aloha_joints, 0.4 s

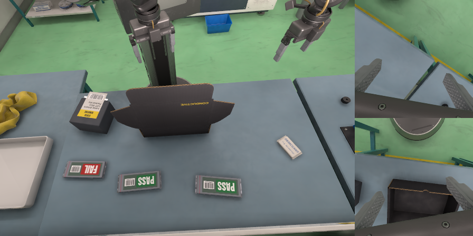R joints 123 20 -94 132 -74 28 -155, 370 -115 201, 0 0 -100, 0 100 0, 110. L joints 125 38 -127 99 -72 25 146, 535 343 155, 0 0 -100, 0 100 0, 110. Torso joints 685. Base. Camera 851 -216 614, -46 15 -88, 39 92 -5
[2.189, 0.666, -2.214, 1.734, -1.263, 0.431, 2.552, 1.00, 2.153, 0.346, -1.633, 2.300, -1.289, 0.497, -2.705, 1.00, 0.685, 0.000, 0.000, 0.000]

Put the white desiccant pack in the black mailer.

[2.184, 0.655, -2.211, 1.727, -1.263, 0.433, 2.555, 1.00, 2.152, 0.355, -1.633, 2.305, -1.290, 0.495, -2.708, 1.00, 0.685, 0.027, -0.002, -0.121]
